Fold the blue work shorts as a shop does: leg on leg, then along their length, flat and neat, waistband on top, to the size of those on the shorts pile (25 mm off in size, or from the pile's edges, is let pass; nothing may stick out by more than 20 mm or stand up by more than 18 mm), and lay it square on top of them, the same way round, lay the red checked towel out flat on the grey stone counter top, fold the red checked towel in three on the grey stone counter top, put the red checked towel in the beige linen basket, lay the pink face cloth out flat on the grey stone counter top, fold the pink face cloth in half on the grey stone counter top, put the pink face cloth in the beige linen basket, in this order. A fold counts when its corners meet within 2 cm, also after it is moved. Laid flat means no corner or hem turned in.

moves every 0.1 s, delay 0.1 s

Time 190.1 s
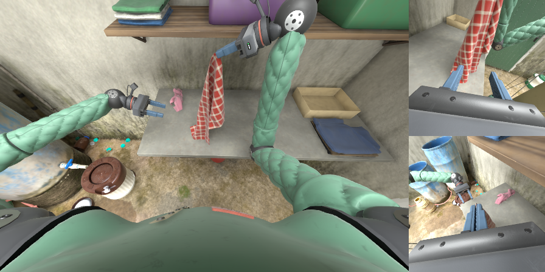C555 R512553376421552531536499593002e571645328 L451620376594534497500491400059e319593281 E500555

hold
L503500497504500502500
L504503495508501505500
L506505492511502507500
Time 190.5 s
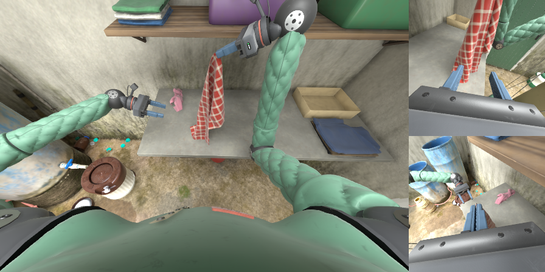C555 R512553376421552531536499593002e571645328 L452620376593536498500495400059e319592280 E500555

L507506491514503508500
L508507491515503509500
L509508491516503509500e500496504
L509508491516504509500
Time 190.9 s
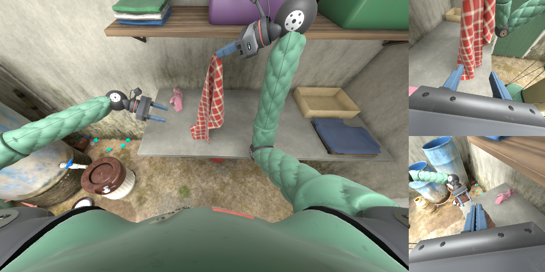C555 R512553376421552531536499593002e571645328 L454624372589546503495516401059e318591280 E500555

L508507492516503510497
L509509491516503510500
L509508491515503509500
L510508491515503509500
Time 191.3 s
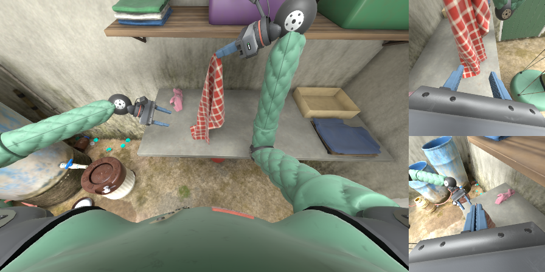C555 R512553376421552531536499593002e571645328 L458628369582556511486538409056e317588281 E500555

L510508492516503510500
L510509493516503510500
L511509493516503509500
L511509492516504509500
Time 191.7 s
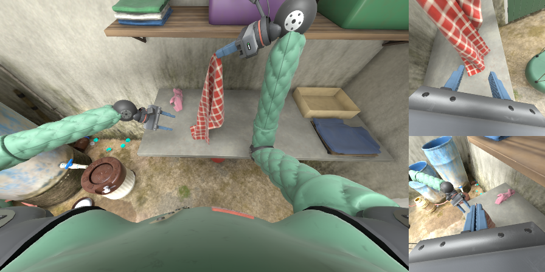C555 R512553376421552531536499593002e571645328 L461633366574563522476556421056e318589281 E500555

L511509493515504510497
L512509493515503509500
L512509494516503509500
L511509493516503509500
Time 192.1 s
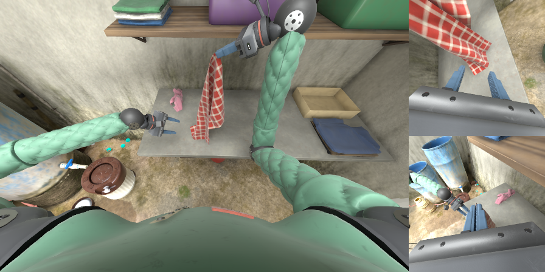C555 R512553376421552531536499593002e571645328 L465637364568566532465568435053e320594282 E500555

L511509494516503509500
L512510494515503510500
L513511495514502511500
L514511495512502513497e516522513
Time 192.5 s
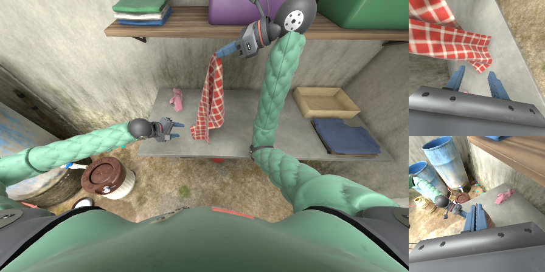C555 R512553376421552531536499593002e571645329 L471642361560565546451576457053e323602282 E500555

L515511494509502515500
L516512495508501517500
L516512495508501517500
L517512494509502517500
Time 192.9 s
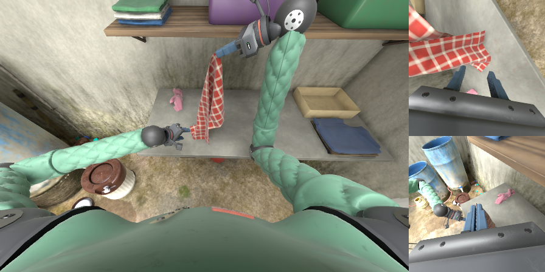C555 R512553376421552531536499593002e571644329 L476647360548569554436570468050e332612288 E500555

L517512494509502517500
L518513494508501516500e530523521
L518513495508501516497
L519513496508501517500
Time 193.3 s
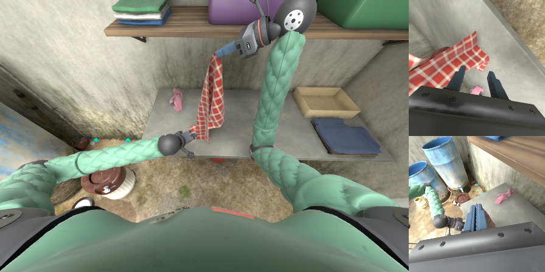C555 R512553376421552531536499593002e570644329 L483653357532571562419555478050e343624296 E500555

L519514496508501517500
L520513495508501516500
L521514495509501517500e535518520
L520514496509501517500e535515520
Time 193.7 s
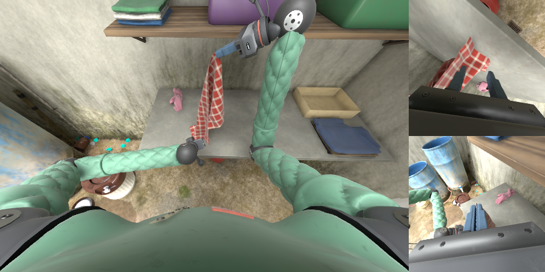C555 R511553376421552531536499593002e570645329 L492660356514568572407533487047e358634303 E500555

L521514497508502516500e535514519
L521514497508502516497e535513518
L520513497508501516500e535511516
L517511497507501513500e529508513
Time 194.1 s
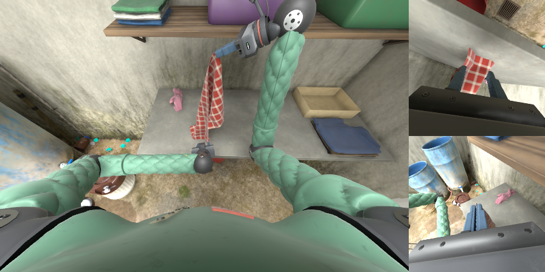C555 R511553376421552531536499593002e570644329 L500667355500559580401511492044e373641311 E500555

L513508498505501509500
L507503499502500505500
hold
hold
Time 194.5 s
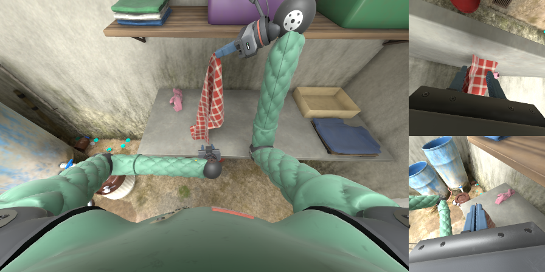C555 R511553376421552531536499593002e570644329 L505670354494554584400499493044e383644314 E500555

L499499499
hold
L501501501500499500500
L503504504500497500500
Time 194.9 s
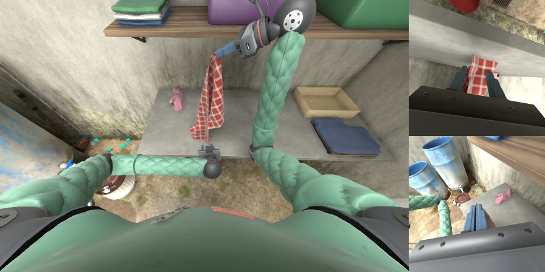C555 R511553376421552531536499593002e570644329 L505670354494554584400500493044e383644314 E500555

L504507507499495500500
L505509509499494499497
L504509510499495499500
L502509511499495500500e509502503
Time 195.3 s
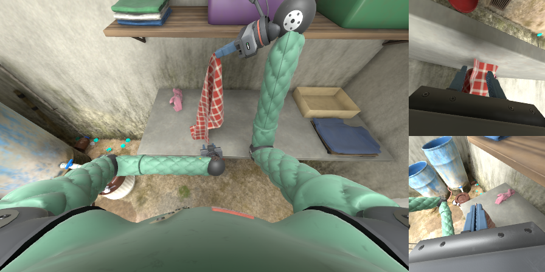C555 R511553376421552531536499593002e570644329 L506674358488555582401500485041e387646314 E500555

L500509512e505499504
L499509513500499500497e500498503
L497508512e498498502
L497504508e497498502
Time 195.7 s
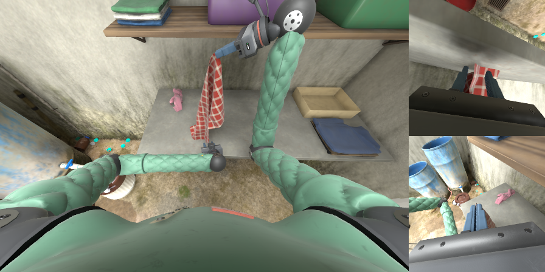C555 R511553376421552531536499593002e570645328 L506678364485556582402500482038e390647315 E500555

L498501503e498498502
hold
hold
L500499499500500500486
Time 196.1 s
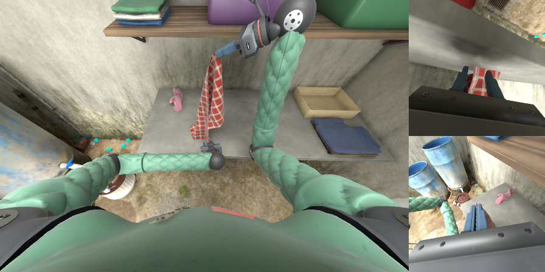C555 R511553376421552531536499593002e570644329 L506679365485556582402500482038e389646315 E500555

hold
hold
hold
L501498499500500500486
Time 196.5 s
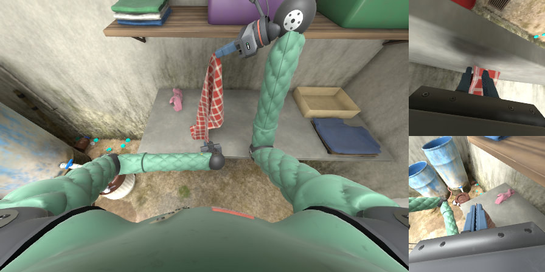C555 R511553376421552531536499593002e570644329 L505679365485556581402500482024e389646315 E500555

hold
hold
L500499499500500500490
hold
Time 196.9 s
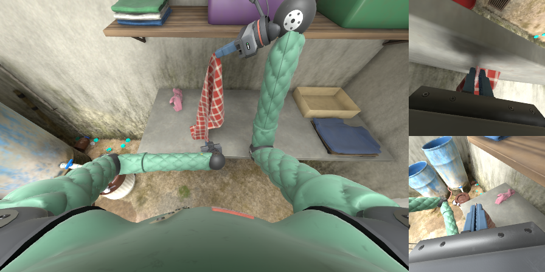C555 R511553376421552531536499593002e570644329 L506679365485556581402500482002e389646315 E500555

hold
hold
hold
hold
R507497499502499499500e520497500 L498492500500502502500
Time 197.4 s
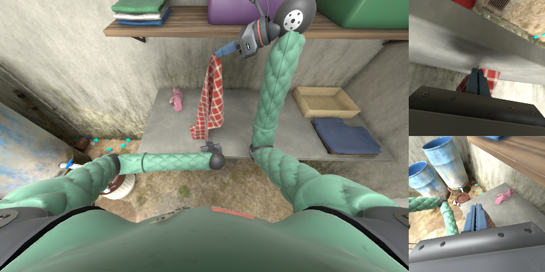C555 R511553376421552531536499593002e570644329 L506679365485556581402500482002e389646315 E500555

R515495499504498497500e543492501 L495485501499504505500
R524494500507496496500e563486500 L493478502497506509500
R530494500509495495500e574482497 L492473502497508511500
R533494500510495494500e578478492 L490469504497508512500
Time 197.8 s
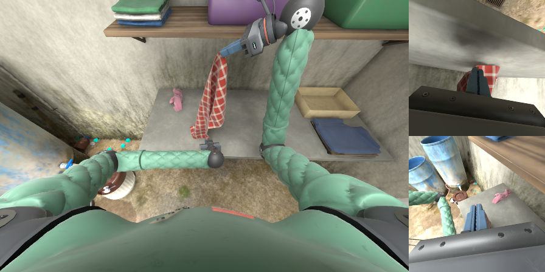C555 R517552376422554532533492594002e587641329 L504674366485557581401492488002e387643318 E500555

R533495500511494494500e574477487 L489468504496508512500
R532497500510494494500e553485485 L488470504496508512500
R533499501510495494500 L487470505496509512500
R532501502510495494500e533495482 L487470505497509511500
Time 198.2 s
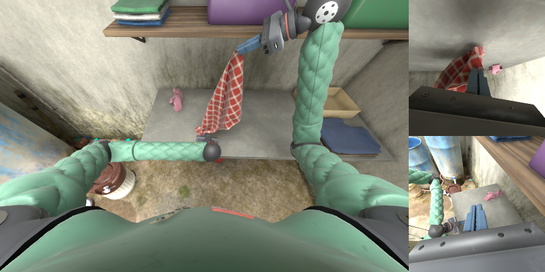C555 R529551377424556534525477594002e616632324 L499663368485558580403476499002e381632326 E500555

R532503502510495494500e546489477 L486470506497508511500
R533504502510495494500e543490475 L486471506497508512500
R534505502510495494500e529496477 L487471506497508511500
R533507502509495494500e520501478 L486471507496508511500
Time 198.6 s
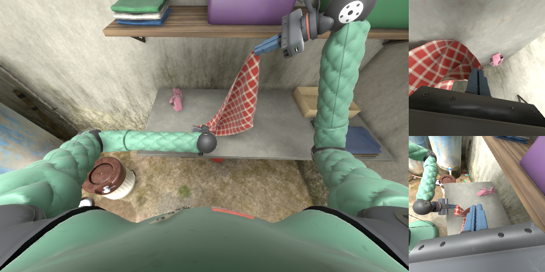C555 R546552378427558537513459590002e634627314 L493648371486559579410458515002e376621333 E500555

R532508502509495494500e517503478 L486472507496508511500
R531508502509495494500e515504479 L486473507497508511500
R531509503509495494500e514504479 L486472507497508511500
R531510503510495494500e513504478 L488470508497507511500
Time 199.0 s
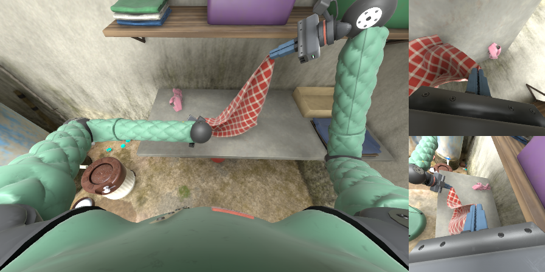C555 R561557379429559539502446584002e642628303 L487636375485561578422445528002e370608338 E500555

R531511502510495493500e512504478 L489469508497508511500
R530512502510495493500 L489468507496509512500
R528512503510495493500 L490467507496508512500e492466511
R527513503510495493500 L492467508497508512500
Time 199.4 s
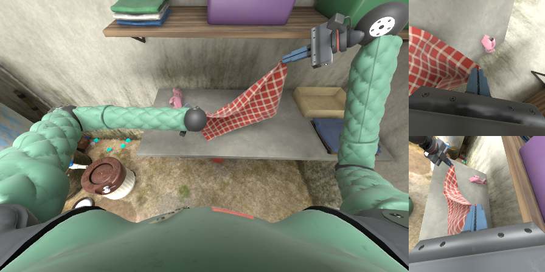C555 R573561381432560542491436577002e648630293 L483625378485562577434435539002e366595342 E500555

R526514503510495494500 L492466508497509512500
R523516502510495494500 L493466507496508511500
R521518502510495494500 L494465507496508511500
R521520502510495494500e498511482 L495466507497508511500e498467508
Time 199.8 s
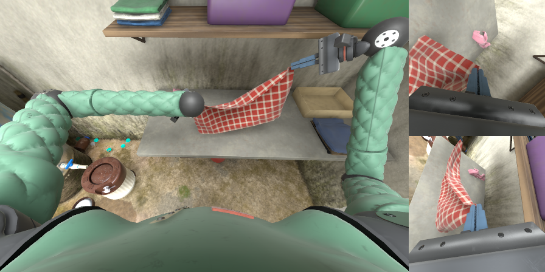C555 R586568382434559546479427565002e651633282 L480611382483563576453427550002e364581346 E500555

R520522503509495494500e497512482 L495466506497508511500
R519524503509495493500e497511482 L495465507497508511500
R517522502509496494500 L496467506497508510500
R512518501507497495500 L497472505497506508500
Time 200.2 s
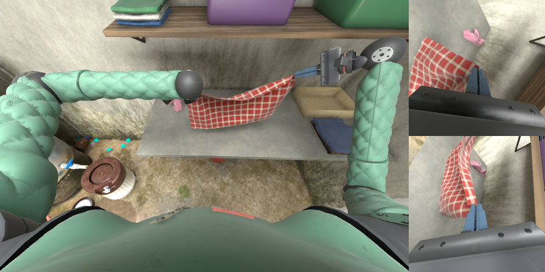C555 R596579384436559549466421550002e651638272 L478595386481564575475423559002e363567349 E500555

R508513501505497496500 L498480503498504506500
R504506500503498498500 L498490501
R500501499 L499496500500501501500
R498498499
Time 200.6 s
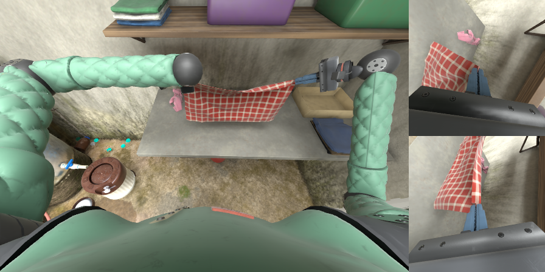C555 R601586385437558551460419542002e650641267 L477586388481564574486423563002e363559351 E500555

hold
hold
hold
hold
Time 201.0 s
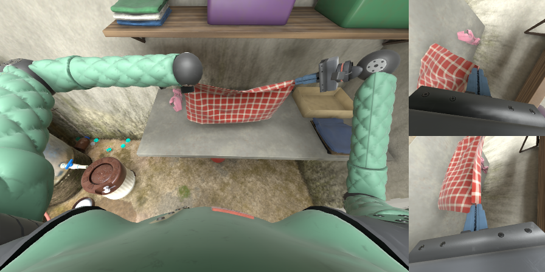C555 R601586385437558551460419542002e650641267 L478586388481564574487423563002e363559350 E500555

R498498499
hold
hold
hold
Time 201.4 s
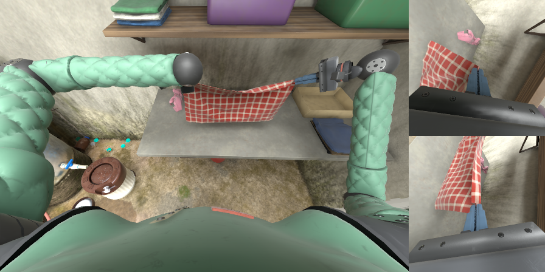C555 R600586385437558551460419542002e650641267 L478586388481564574487423563002e363559351 E500555

hold
hold
hold
hold
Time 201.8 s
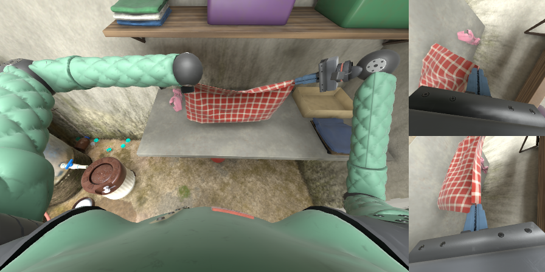C555 R601586385437558551460419542002e650641267 L478586388481564574487423563002e363559351 E500555

hold
hold
hold
hold
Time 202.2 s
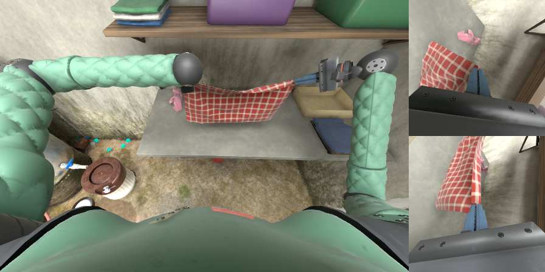C555 R600586385437558551460419542002e650641267 L478586388481564574487423563002e363559351 E500555

R500501504501499500500 L499501504501500500500
R502504509501498499500 L500505510
R504509516501497499500 L501510516501500500500
R506511521502496499500 L502512520
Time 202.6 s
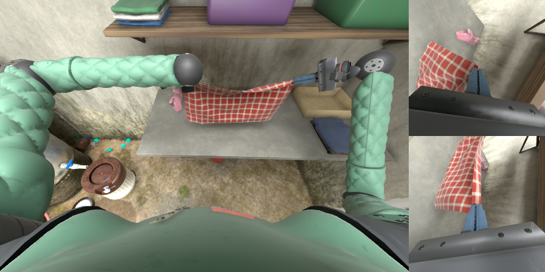C555 R601587387436558551459419541002e650641268 L478587390481564575487423562002e363560351 E500555

R506512523502495499500 L502512523502500499500
R506511523502495499500 L502511523e504505502
R505511522502496499500 L501511522502501499500e503504501
R505510522503496499500 L501510522e505504502
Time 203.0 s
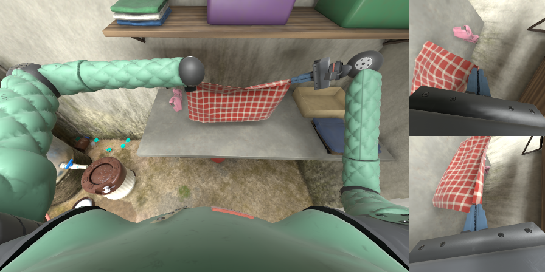C555 R604593397433558547455418536002e649640273 L479593400481562576486422561002e364562351 E500555

R504510523502497499500 L501510523
R504510524 L502510524501500500500
R504509525 L502510525
R504509526e490498523 L502510526
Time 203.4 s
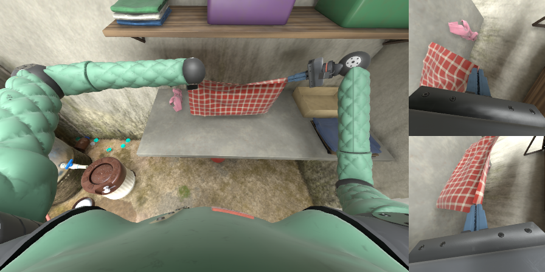C555 R606598407432557545453418532002e647639279 L481598410482562576486421560002e366564352 E500555

R504509525501500499500e489498523 L502509525
R503508525 L502509525
R503508525 L501508525
R503507525500500500500 L501508524
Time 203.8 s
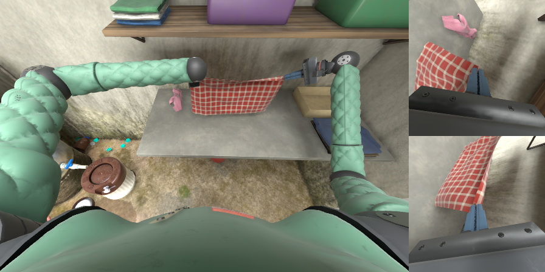C555 R609603418432557545452418531002e644638287 L482603421481561577486421560002e369566353 E500555

R502505520 L502506519e511502506
R501503514 L501504514
R500501506 L500500506
R499498500 L499498500
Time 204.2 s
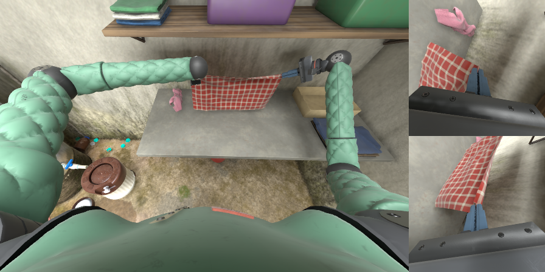C555 R610607429431557545452418532002e642636293 L483607432481561577486421560002e372567354 E500555

hold
hold
hold
hold
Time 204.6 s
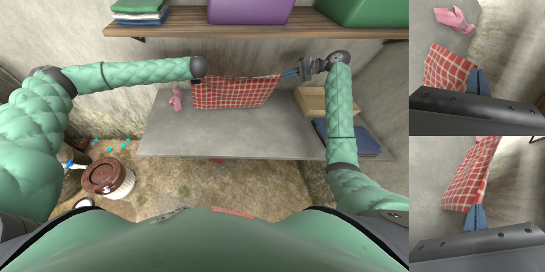C555 R610607429432557545452418531002e642636293 L484607432482561577486421559002e372567354 E500555

hold
R499499500 L498499499
R499498499
L498498499
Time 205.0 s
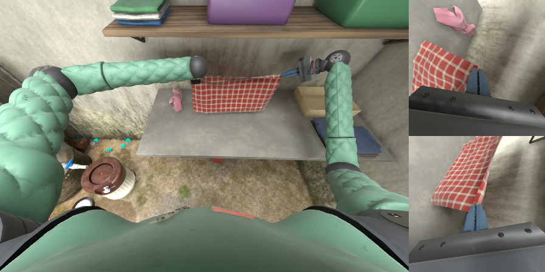C555 R610607429432557545452418532002e641636293 L484607432481561577486421560002e372567354 E500555

hold
hold
hold
hold
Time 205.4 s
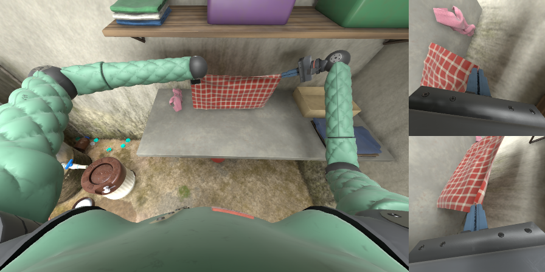C555 R610607429432557545452418531002e642636293 L483607433481561577486421560002e372567354 E500555

R499498499
hold
hold
hold
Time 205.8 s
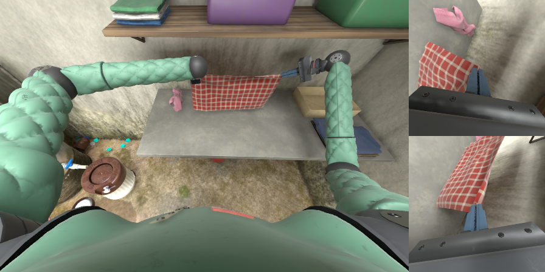C555 R610607429432557545452418531002e641636293 L483607433481561577486421560002e372567354 E500555

hold
hold
hold
hold
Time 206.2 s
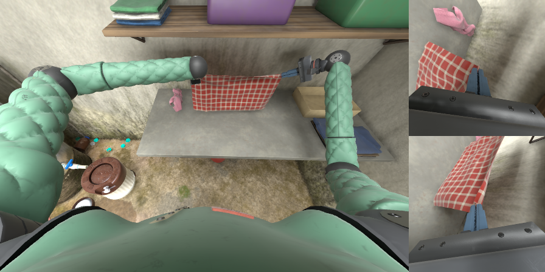C555 R610607429432557545452418531002e641636293 L483607433481561577486421560002e372567354 E500555

hold
hold
hold
hold
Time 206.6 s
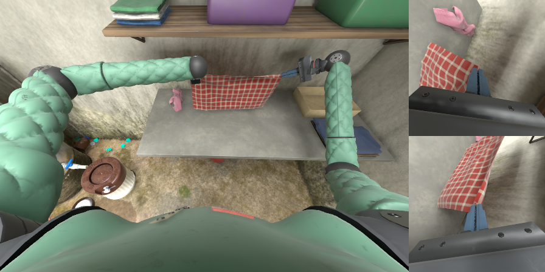C555 R610607429432557545452418531002e641636293 L483607433481561577486421560002e372567354 E500555

hold
hold
hold
hold
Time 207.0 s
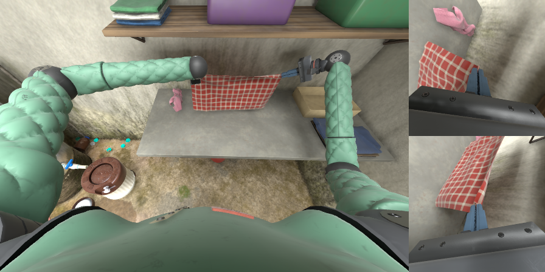C555 R610607429432557545452418531002e641636293 L483607433481561577486421560002e372567354 E500555

hold
hold
hold
hold
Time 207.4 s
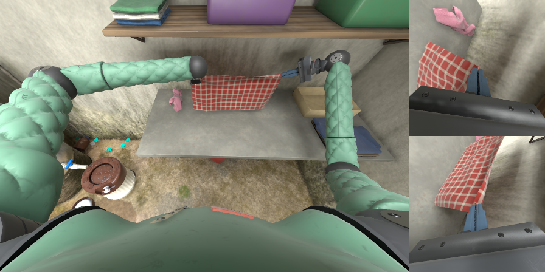C555 R610607429432557545452418531002e641636293 L483607433481561577486421560002e372567354 E500555

hold
hold
hold
hold
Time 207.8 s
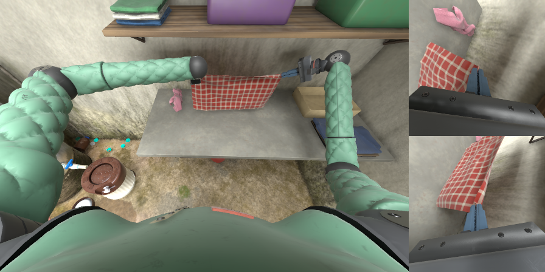C555 R610607429432557545452418531002e641636293 L483607433481561577486421560002e372567354 E500555

hold
hold
hold
hold
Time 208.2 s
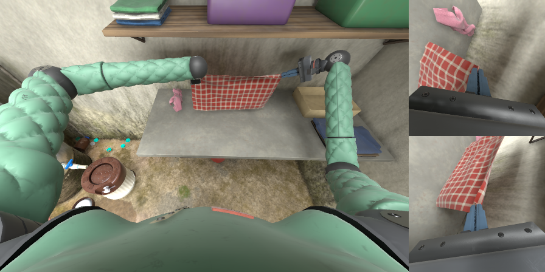C555 R610607429432557545452418531002e641636293 L483607433481561577486421560002e372567354 E500555

hold
hold
hold
hold
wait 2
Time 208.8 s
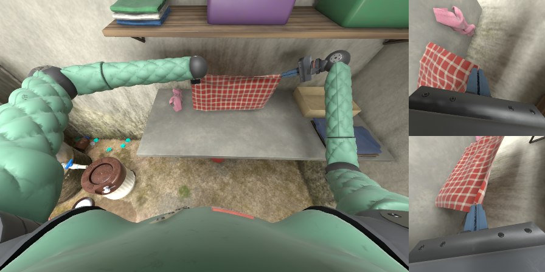C555 R610607429432557545452418531002e641636293 L483607433481561577486421560002e372567354 E500555

hold
hold
hold
R500503495 L499504495
R501509491500499499500 L499510491
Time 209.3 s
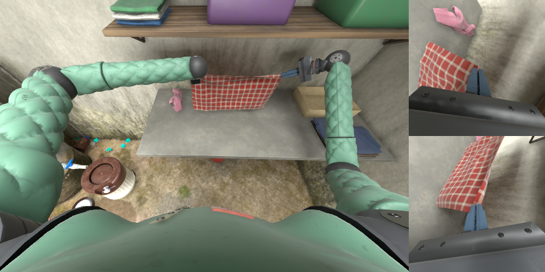C555 R610607429432557545452418531002e641636293 L483607433481561577486421560002e372567354 E500555

R501515486500498499500 L499516486499500500500
R501519483499498499500 L499519482
R500522480499498498500 L499521480499500499500
R499521479499497498500 L499521480499500499500
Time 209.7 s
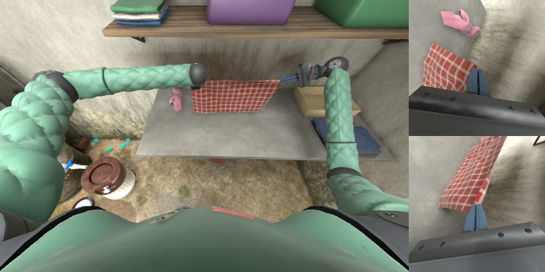C555 R611612425431558544451419531002e642639287 L483612428481562576486421560002e371571353 E500555

R499519480499497498500 L499521479498500500500e501511498
R499519480 L499520479
R499520479499498498500 L499520479499500499500
R499519478499497498500 L499520479499500499500
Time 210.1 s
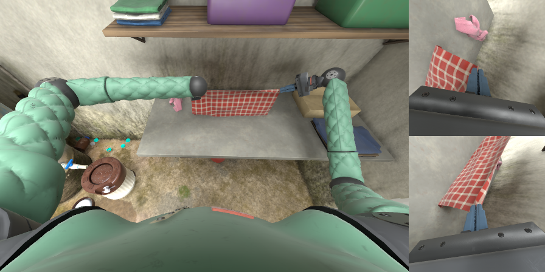C555 R611624416432561540447420530002e644642278 L483623419482564575485423562002e370576351 E500555

R499519478 L499520479499500500500
R499519478500498499500 L499519478499500500500
R499519479499497498500 L499519478498500500500e501511497
R499519478499497498500 L499520478e501511497
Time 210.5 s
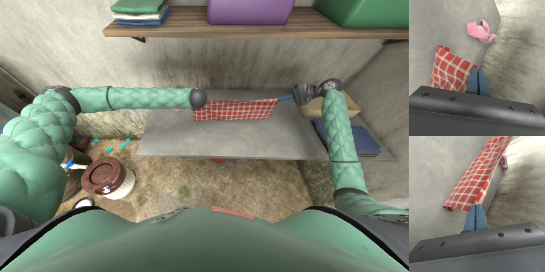C555 R611633407431562538445422529002e645645269 L483633410482565574485424563002e369582349 E500555

R499518478499497498500 L499519478499500499500e502511497
R499519478 L499519478499500499500e501513496
R499519477499498499500 L498519478
R498519477499497498500e497506485 L498519477499500500500
